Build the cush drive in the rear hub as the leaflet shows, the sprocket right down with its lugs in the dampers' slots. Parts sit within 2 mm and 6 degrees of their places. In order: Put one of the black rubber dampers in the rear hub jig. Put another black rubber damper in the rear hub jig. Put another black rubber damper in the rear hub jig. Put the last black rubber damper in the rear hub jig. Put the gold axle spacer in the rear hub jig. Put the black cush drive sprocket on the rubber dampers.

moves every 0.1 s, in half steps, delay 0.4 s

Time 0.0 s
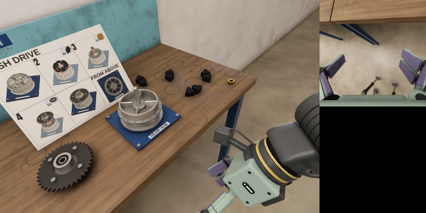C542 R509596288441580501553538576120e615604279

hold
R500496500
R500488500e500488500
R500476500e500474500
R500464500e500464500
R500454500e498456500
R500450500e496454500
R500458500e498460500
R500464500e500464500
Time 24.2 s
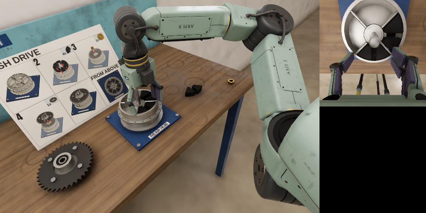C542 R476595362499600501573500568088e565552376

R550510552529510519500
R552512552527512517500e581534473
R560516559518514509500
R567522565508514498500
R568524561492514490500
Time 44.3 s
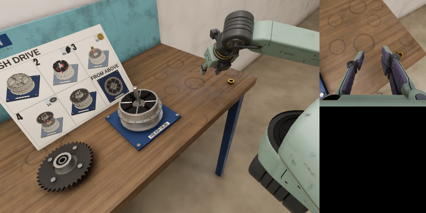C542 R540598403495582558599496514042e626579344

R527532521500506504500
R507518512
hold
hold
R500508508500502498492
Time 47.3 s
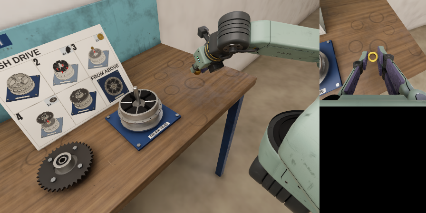C542 R517587393478572566592493539022e615570356

R408470454486472495500
R408472454488472496500
R406476454490474496500e409474532
R408484454490474496500
R437506469494482496500
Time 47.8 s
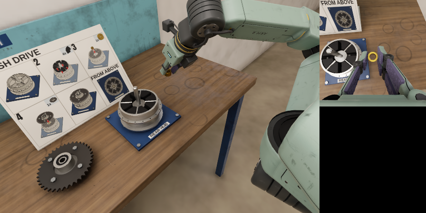C542 R493579381465579551580497560022e598561366

R471522487498490500500
R492518496500496502500
hold
hold
hold
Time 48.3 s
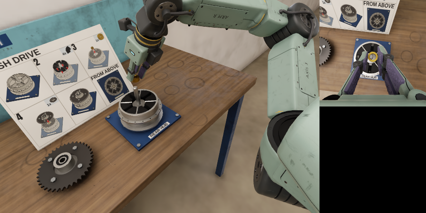C542 R469575370460585534564499577022e575554374

R502506502
R504514502
R504518502
R502518500
R500520500
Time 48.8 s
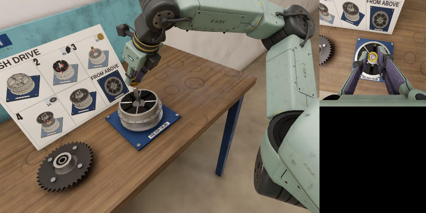C542 R469577370459585534563499578022e576555375

R500526500
R500538500
R500544500
R500546500
R502542500
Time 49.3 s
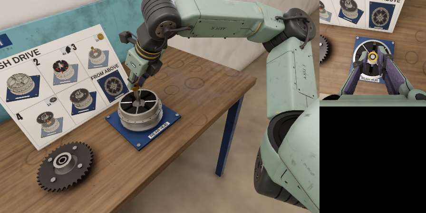C542 R469583370459584534563499578022e577558375

R502530500
R500518500
R500510500
hold
hold
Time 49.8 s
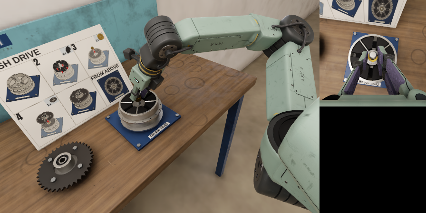C542 R469594370459584534563499578022e579562377

R500500500500500500511
hold
hold
hold
R502500500
hold
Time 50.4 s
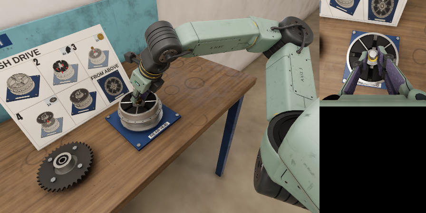C542 R469596370459585534563499578024e579563377

R500500500
hold
hold
R510492490
R523480479
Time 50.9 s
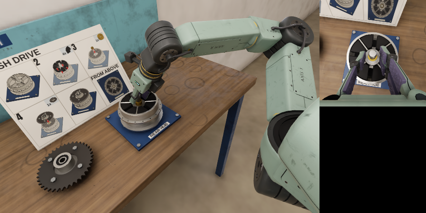C542 R469595370459585534563499578034e579563377

R536466457504496504500
R535460439506490506500
R495470432508484510500
R447490436509482514529e453488512
R422504439511480514500e431488519
R418508443509478514500
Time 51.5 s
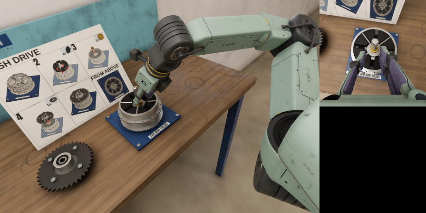C542 R476589361455582535560499580034e584561374

R416510440507476512500
R416514442504478508500
R416516442500478504500e403514516
R418518443498478502500e397534518
R418522443498476502500e404532510
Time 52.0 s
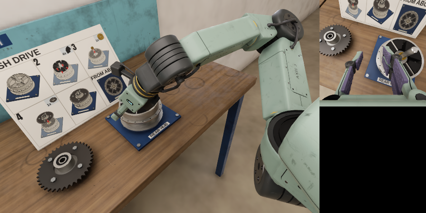C542 R457589344439573532544498590056e567557378

R418524443498476502500
R418528447498476504500
R424530453500478506500
R441530470500486506500
R462524488500492506500
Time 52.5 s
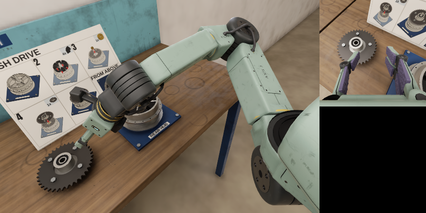C542 R434594329433572517524499597063e540561380

R482514499
R494506502
hold
hold
R490508502500500500496
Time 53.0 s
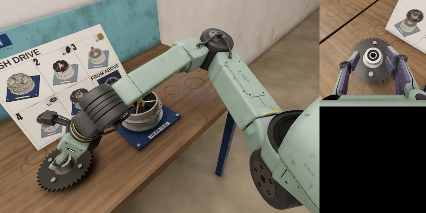C542 R420601322428569509512500599063e529566379

R480516503
R486522503
R496526502
R500524500
R500518500500500500477
R500510500
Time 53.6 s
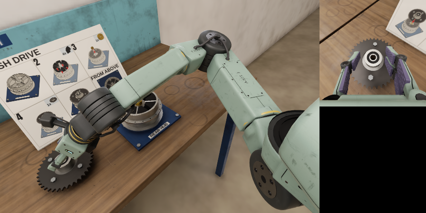C542 R418603322428569509512500599059e527568379

R500504500
R500502500
hold
hold
R500484500
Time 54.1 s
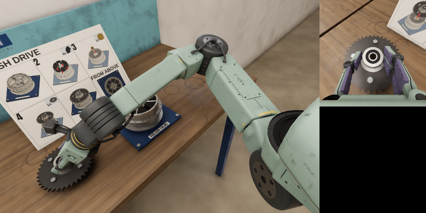C542 R418608322428569509512500599049e526570380

R504462502500502500500
R515428515502510500500
R535410529502516500500
R550402542502518502500
R558414552502520502500
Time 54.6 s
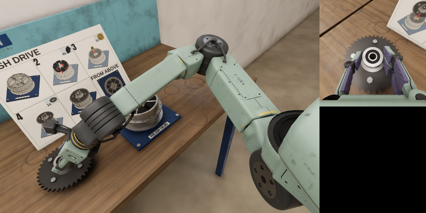C542 R418607322429570509512500599049e527568379

R564424559500522502500
R568432559500522502500
R570438561500522502500
R569442563500522502500
R569446565500522500500
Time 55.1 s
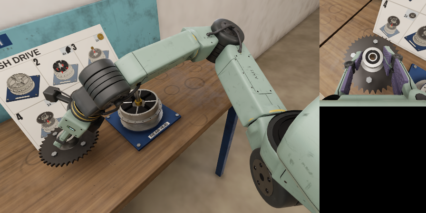C542 R429586333432570520528499596049e540558379

R571450565500522500500
R575456567502522500500
R579462569502522500500
R577476569502520504500
R575490569502520506500e574536495
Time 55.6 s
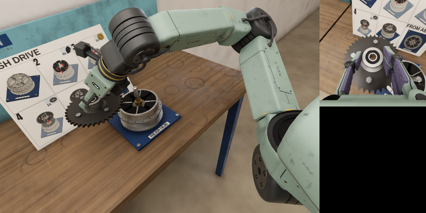C542 R448572350438571533547500588049e560555378

R552510546502514504500
R523520519502508502500
R506516504
hold
hold
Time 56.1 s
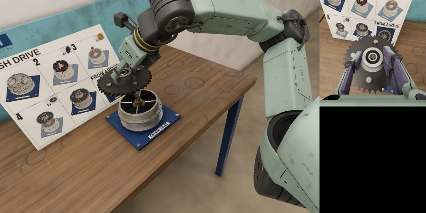C542 R468567368444570544562500578049e579561376

hold
hold
hold
R502504498502496500500
R502514498502494498500
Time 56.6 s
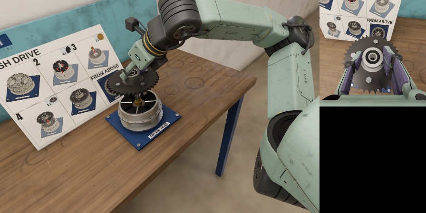C542 R470571369445570546564500577049e580562376

R502518500502494498500
R502518500
R504514498500500500500
R502512496
R502520498
R502530498
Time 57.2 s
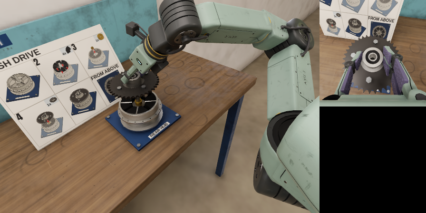C542 R470575370444570544561498579049e581565377

R502532498
R502528498
R504518498
R504512498
R502508498
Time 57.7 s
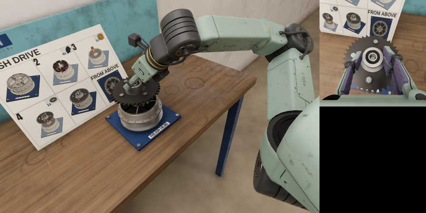C542 R470583370445571544561498579049e582569377

R502510498
R502508498
R502504498
hold
hold
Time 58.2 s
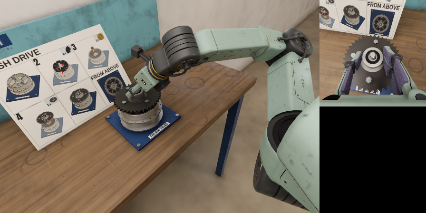C542 R470588370445571544561498579049e583571378

R502502498500500500513
hold
hold
hold
R500502500
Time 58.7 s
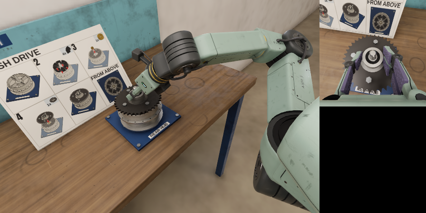C542 R470590370444570544561498579049e583572378

hold
hold
hold
R508488492
R519472485500500500538
R529448477
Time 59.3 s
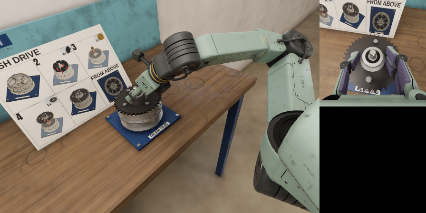C542 R470590369444570544561498579062e583572378

R535430473
R537420472
R533418473
R531414475e501460486
R531416475e498464488
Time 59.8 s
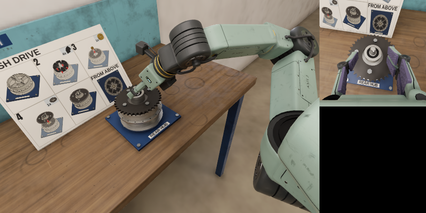C542 R476580365444570545561498579077e586567375

R523436481
R514458489
R506478496
hold
R500500500
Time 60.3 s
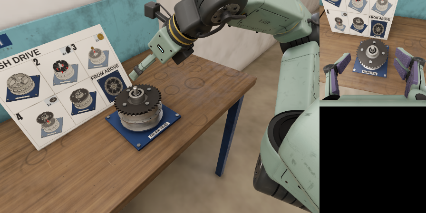C542 R484559358444570544561498579100e587558371

hold
hold
hold
hold
hold
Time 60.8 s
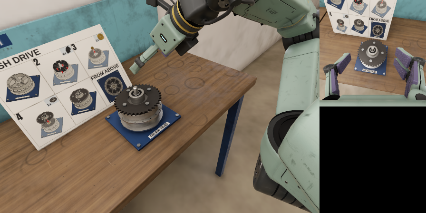C542 R485556357444570544561498579100e587556371

hold
hold
hold
hold
hold
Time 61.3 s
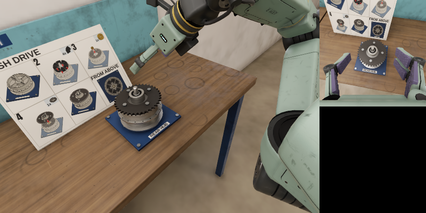C542 R485556357444570544561498579100e587556371

done
